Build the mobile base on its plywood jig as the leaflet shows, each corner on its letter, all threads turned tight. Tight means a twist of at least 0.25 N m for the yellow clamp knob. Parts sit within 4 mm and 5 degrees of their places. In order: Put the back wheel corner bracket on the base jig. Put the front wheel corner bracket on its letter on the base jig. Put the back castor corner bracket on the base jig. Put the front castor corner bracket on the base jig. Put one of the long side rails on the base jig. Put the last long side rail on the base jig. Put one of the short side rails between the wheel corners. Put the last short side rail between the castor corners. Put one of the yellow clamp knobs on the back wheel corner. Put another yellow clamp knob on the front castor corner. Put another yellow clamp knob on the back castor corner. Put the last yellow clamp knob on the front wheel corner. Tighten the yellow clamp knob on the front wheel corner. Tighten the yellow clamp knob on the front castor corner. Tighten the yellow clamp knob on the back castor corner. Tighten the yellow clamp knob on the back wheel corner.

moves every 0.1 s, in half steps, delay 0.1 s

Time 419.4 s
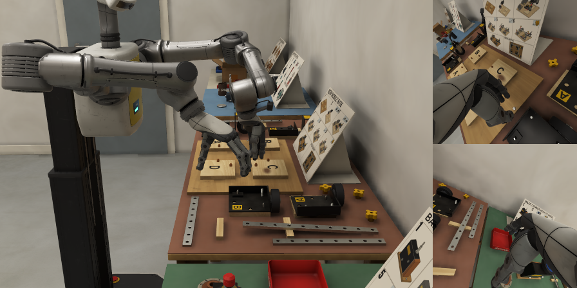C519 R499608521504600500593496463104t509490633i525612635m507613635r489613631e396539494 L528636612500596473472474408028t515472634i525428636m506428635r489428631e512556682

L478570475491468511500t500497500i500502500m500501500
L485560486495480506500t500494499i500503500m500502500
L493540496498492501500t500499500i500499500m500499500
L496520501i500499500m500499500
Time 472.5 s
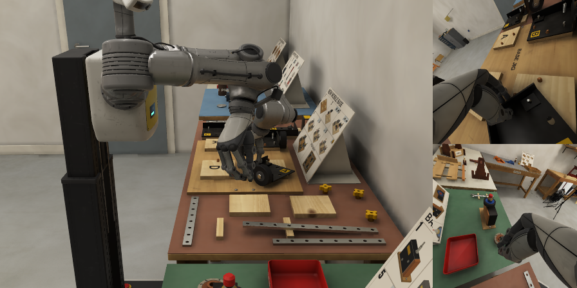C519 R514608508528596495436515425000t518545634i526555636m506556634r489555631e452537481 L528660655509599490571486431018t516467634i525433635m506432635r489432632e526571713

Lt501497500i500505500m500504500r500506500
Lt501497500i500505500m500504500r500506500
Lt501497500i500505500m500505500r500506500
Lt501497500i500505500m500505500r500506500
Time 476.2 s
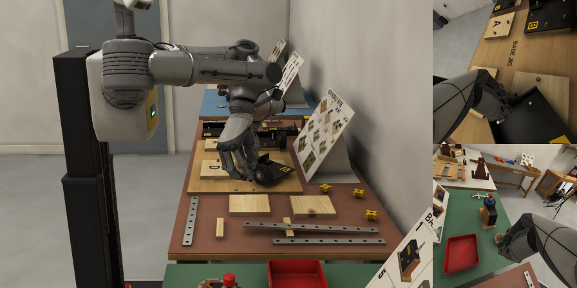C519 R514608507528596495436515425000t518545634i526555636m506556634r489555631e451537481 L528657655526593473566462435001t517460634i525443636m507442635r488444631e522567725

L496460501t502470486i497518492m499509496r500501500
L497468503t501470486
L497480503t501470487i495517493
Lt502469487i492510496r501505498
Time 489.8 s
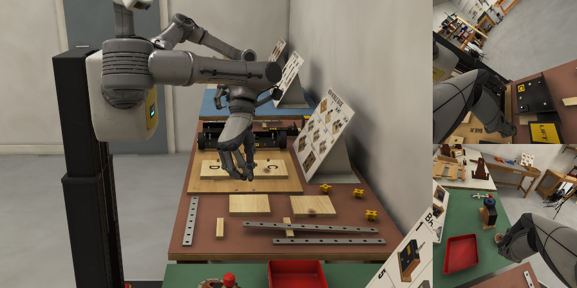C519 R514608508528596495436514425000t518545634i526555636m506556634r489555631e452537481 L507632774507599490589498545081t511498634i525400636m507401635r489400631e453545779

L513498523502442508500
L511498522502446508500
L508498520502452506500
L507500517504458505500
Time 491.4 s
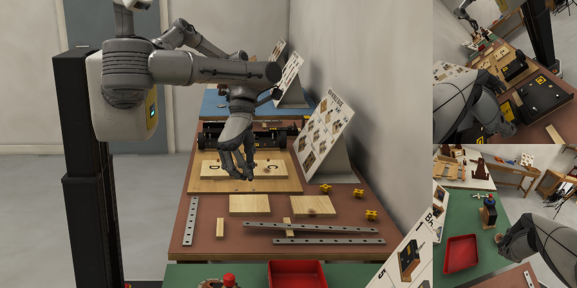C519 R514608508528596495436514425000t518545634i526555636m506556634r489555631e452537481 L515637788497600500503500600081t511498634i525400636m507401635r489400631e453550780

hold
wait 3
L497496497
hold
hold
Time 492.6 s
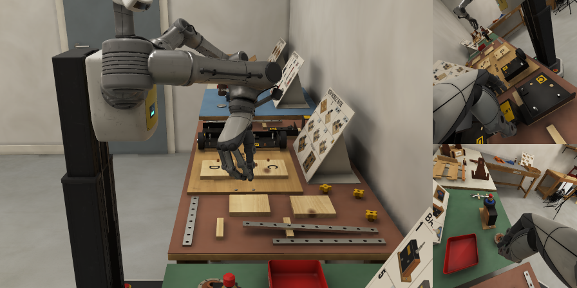C519 R514608508528596495436514425000t518545634i526555636m506556634r489555631e452537481 L515638787497600500502500600081t511498634i525400636m507401635r489400631e453550780

L509536495
L510532497
L508528500e528514496
L504522499e522508496
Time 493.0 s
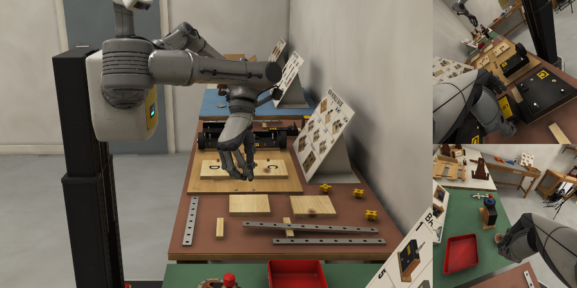C519 R514608508528596495436514425000t518545634i526555636m506556634r489555631e452537481 L518647786497600499502501600081t511498634i525400636m507401635r489400631e458555780

L501510498e514506498
Le502504499
L498498499
hold
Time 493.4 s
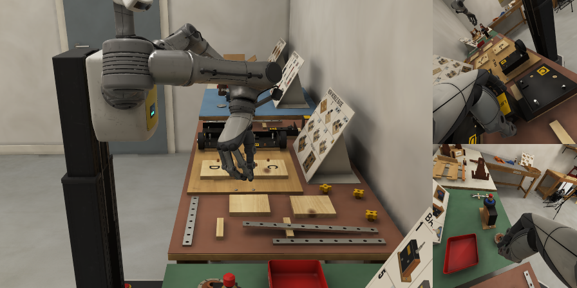C519 R514608508528596495436514425000t518545634i526555636m506556634r489555631e452537481 L518649786497600500502501600081t511498634i525400636m507401635r489400631e459555780

hold
hold
Lt501497500i500503500m500504500r500504500
Lt501495500i500505500m500505500r500505500
Lm500505500r500505500
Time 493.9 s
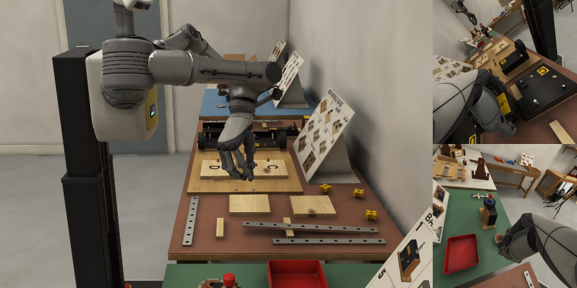C519 R514608508528596495436514425000t518545634i526555636m506556634r489555631e452537481 L518649786497600500502500600078t511496634i525402636m507402635r489402631e459555780

Lt501495500i500505500m500505500r500505500
Lt501496500i500505500m500505500r500505500
Lt501496500m500505500r500505500
Lt501496500i500505500m500505500r500505500
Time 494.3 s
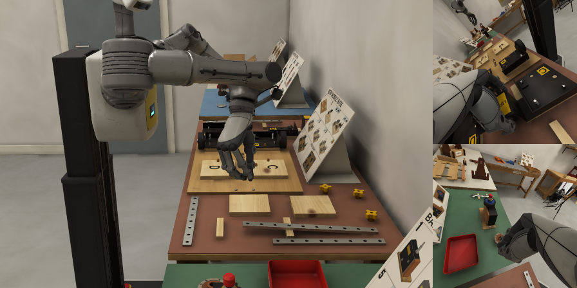C519 R514608508528596495436514425000t518545634i526555636m506556634r489555631e452537481 L518649786497600500502500600065t512490634i525409636m507410635r489409631e459555780

Lt501496500i500505500m500505500r500505500
Lt501495500i500505500m500505500r500505500
Lt501496500i500505500m500505500r500505500
Lt501496500i500501500m500505500r500505500
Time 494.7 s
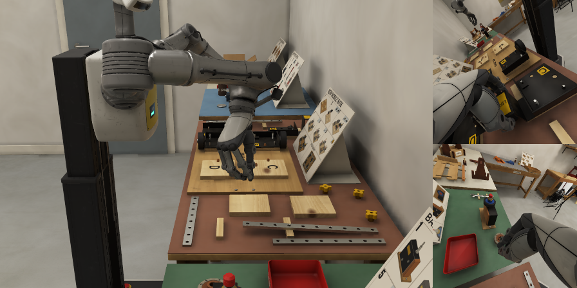C519 R514608508528596495436514425000t518545634i526555636m506556634r489555631e452537481 L518649786497600500502500600055t513486634i525413636m507415635r489414631e459555780

Lt500501500m500505500r500505500
Li500499500m500505500r500505500
Lm500505500r500505500
Lm500505500r500499500
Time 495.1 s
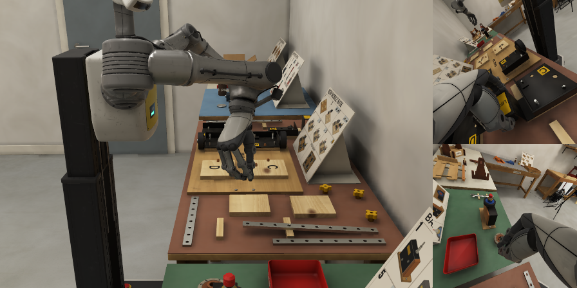C519 R514608508528596495436514425000t518545634i526555636m506556634r489555631e452537481 L518649786497600500502500600053t513486634i525413636m507421635r489420631e459555780

Lm500505500r500499500
Lm500505500
Lm500505500
Lt500493500i500503500m500501500r500501500
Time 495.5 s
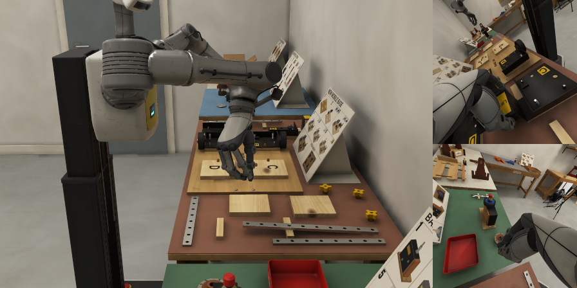C519 R514608508528596495436514425000t518545634i526555636m506556634r489555631e452537481 L518649786497600500502500600051t513486634i525413636m507426636r489419631e459555780

Lt501481498i499510499m500503498r500503500
Lt502471495i499515498m499506497r500504499
Lt502470493i499516497m499509496r500505499
L499492496t502471493i500514498m499512497r500506499
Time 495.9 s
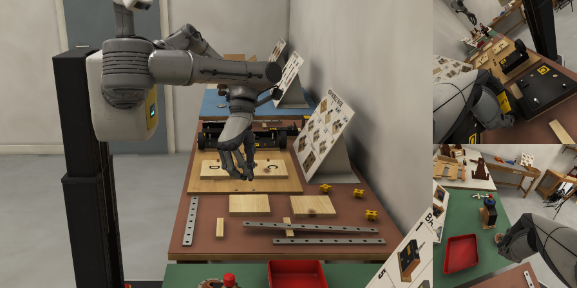C519 R514608508528596495436514425000t518545634i526555636m506556634r489555631e452537481 L518650787497600500502500600040t514480634i524419635m507427635r489420631e459555780

L499482496t501472493i500513498m500513497r500506499
L499470496t501473493m500512497
L497454497t501472493r500506499
L497448497t501472493
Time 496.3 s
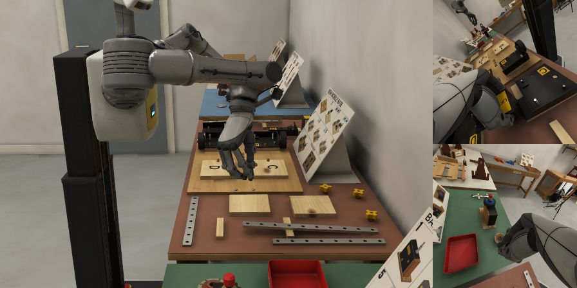C519 R514608508527596495436514425000t518545634i526555636m506556634r489555631e452537481 L518648787497600500502500600039t514479634i524420635m507428635r489421631e459555780

L497446497t501472493
L497458497t501472493
Lt500472493
L499486496t500472493
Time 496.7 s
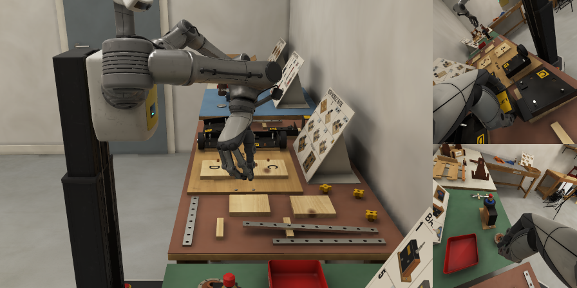C519 R514608508528596495436514425000t518545634i526555636m506556634r489555631e451537481 L518641787498600500502500600039t514479634i524420635m507428635r489423631e456551780

L499488496t500472493
L499486496499500502500t500472493
L496486495t500472493
L496488495499500502500t500472493
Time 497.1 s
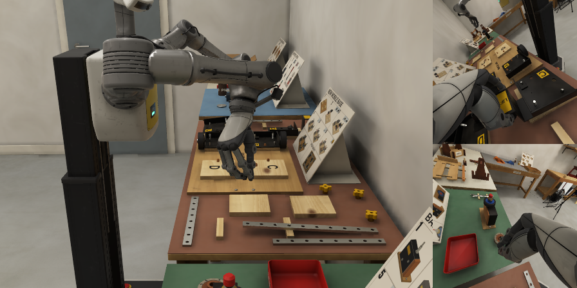C519 R514608508528596495436514425000t518545634i526555636m506556634r489555631e452537481 L518640787497600500502500600039t514479634i524420635m507428635r489423631e456551780

Lt500472493
Lt499472493
L497486497499500502500t499472493
L497484497t499472493
L499474496t499472493
L498460494t499472493
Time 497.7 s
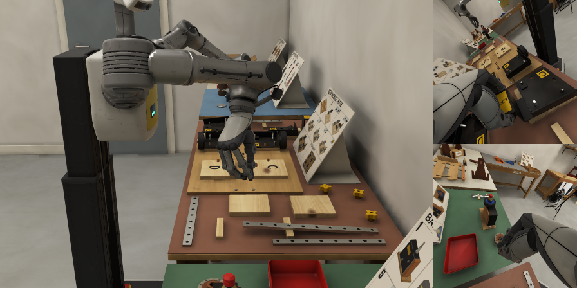C519 R514608508528596495436514425000t518545634i526555636m506556634r489555631e452537481 L518640786497600500502500600039t514479634i524420635m507428635r489423631e456551780

L501436483499504502500t499472493
L502418466501508502500t498472493
L509416441501516502500t498472493
L515430420501522502500t498472493
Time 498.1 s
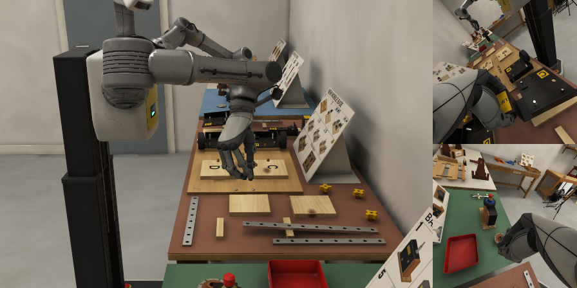C519 R514608508528596495436514425000t518545634i526555636m506556634r489555631e451537481 L519631784497600500505500600039t514479634i524420635m507428635r489423631e453547780

L519448404499528502500t498472493
L521464397499530502500t498472493
L520476396499530502500t498472493
L520484396501528502500t497472493e547496488
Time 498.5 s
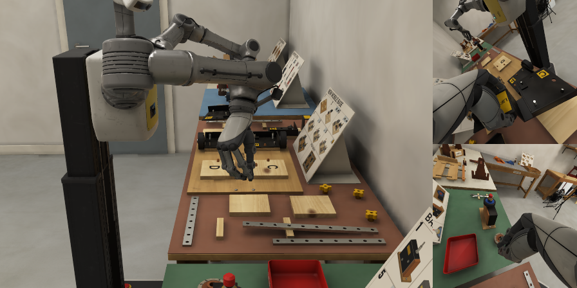C519 R514608508527596495436514425000t518545634i526555636m506556634r489555631e452537481 L523622766497600502523499597038t514479634i524420635m507428635r489423631e455545779

L520486394501530502500t497472493i500512498e554494484
L520488396501530502500t497472493e561500481
L520488396499530502500t497472493e566504478
L520488396499530502500t497472493e572506474
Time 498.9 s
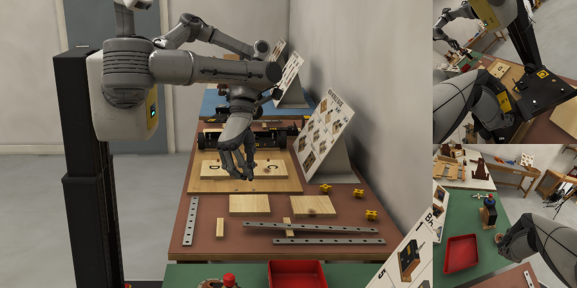C519 R514608508527596495436514425000t518545634i526555636m506556634r489555631e452537481 L527621745498600505543497590038t514479634i524420635m507428635r489423631e464544776

L520488396501530502500t496472493e574504469
L520488394501530504500t496472492e579504463
L519488396501528504500t496472492e583502456
L519488396501528504500t496472493e583502450
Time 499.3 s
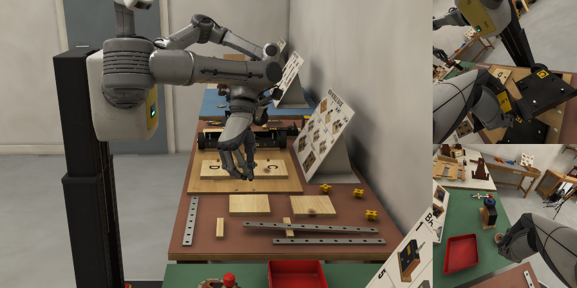C519 R514608508528596495436514425000t518545634i526555636m506556634r489555631e452537481 L532622724498600506562497579038t514479634i524420635m507428635r489423631e478545770

L519486398501530504500t496472493e585504443
L519488398501530504500t496472493e585504436
L521488397501530502500t495472493
L521488397502530501500t495472493
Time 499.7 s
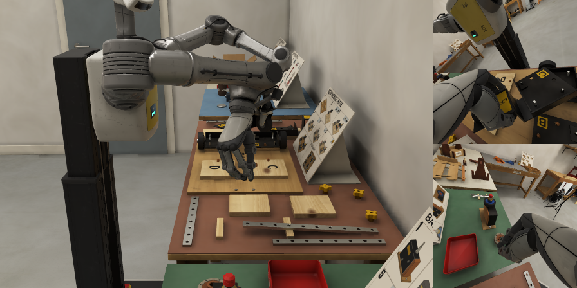C519 R514608508528596495436514425000t518545634i526555636m506556634r489555631e451537481 L537621703498600507577497564038t514479633i524420635m507428635r489423631e494545759

L519488396503530503500t495472493
L517488399503528503500t495472493i501512498
L519490398501528504500t495472493
L519488398503528503500t495472493
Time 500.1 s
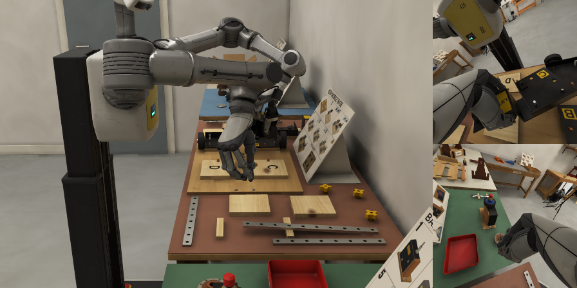C519 R514608508527596495436514425000t518545634i526555636m506556634r489555631e451537481 L541621682498600509589497546039t514479633i524420635m507428635r489423631e510547743

L519488398503530503500t495472493e564506387
L520490400503530503500t494472493e556506383
L518496401503530503500t494472493e549512379
L518504401503528503500t494472493e542524376
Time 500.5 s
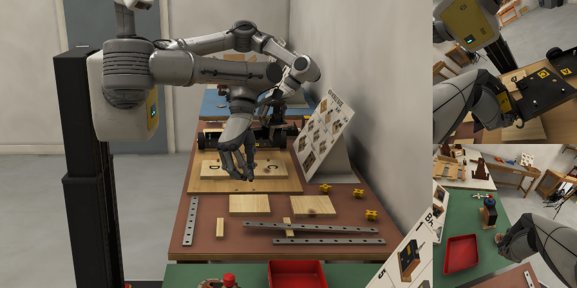C519 R514608507528596495436514425000t518545634i526555636m506556634r489555631e451537481 L546621661498599511597499526038t514479633i525420635m507428635r489423631e522549722

L518518407503528503500t494472492e535534374
L516530414503526503500t494472492e525538377
L511550434502520501500t494472493e516540395
L507560454502514501500t494472493e508548422
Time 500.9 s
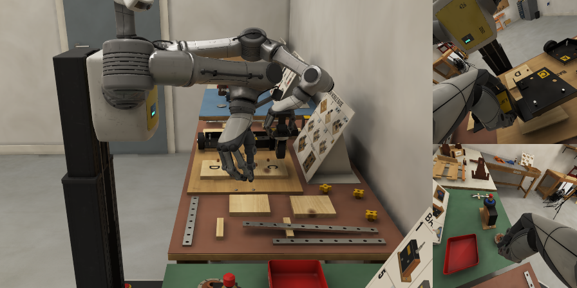C519 R514608507528596495436514425000t518545634i526555636m506556634r489555631e451537481 L550627641498599513600501506038t514479633i525420635m507429635r489423631e529555698

L502554480t493472493
L499534496502502499500t493472492i500511498
L497514505t502471493i499513497m499509497
Lt502471493
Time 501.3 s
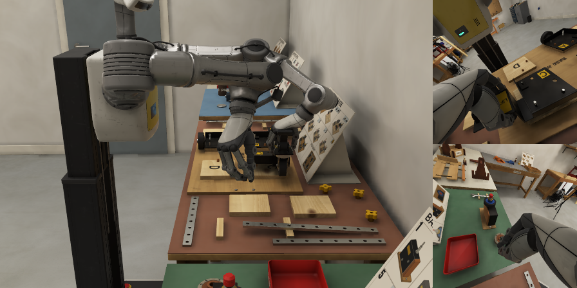C519 R514608507528596495436514425000t518545634i526555636m506556634r489555631e451537481 L552639634498599513600502500038t514479633i525420635m507429635r489423631e530563687

L495488504t502471493
Lt502471493
Lt502471493
Lt502472493m500510497
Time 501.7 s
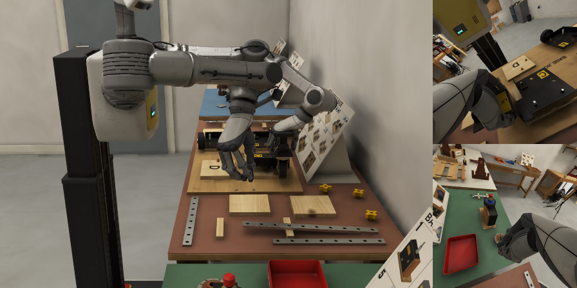C519 R514608507528596495436515425000t518545634i526555636m506556634r489555631e451537481 L551640634499599513600501500038t514479633i524420635m506428635r489424631e530564688

Lt502472493
Lt502472493
Lt502471493
Lt502471493
L495488504t502471493
L494488506t502472493
Lt502472493
Lt502472493
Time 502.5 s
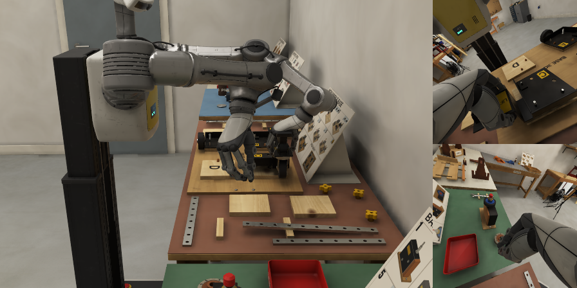C519 R514608507528596495436515425000t518545634i526555636m506556634r489555631e451537481 L551640635499599513600501500038t514479633i524420635m507429635r489424631e530564688

Lt502471493
Lt502471493
L496490501t502472493
L496496501502500501500t502472493
L496502501505500503500t501472493
L496506501t501471493
